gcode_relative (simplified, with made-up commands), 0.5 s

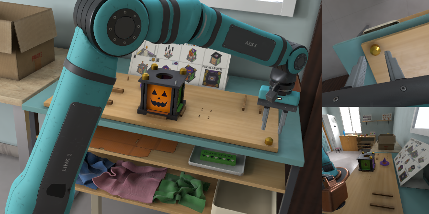R 636 -476 76, 0 0 -100, 2 100 0, 37. Camera -422 -457 607, 86 27 -44, 33 -94 7

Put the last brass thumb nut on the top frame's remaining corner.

G91 G1 X0.4 Y0.8 Z-9.7 A-0.4 B0.3 C1.0 S36.6
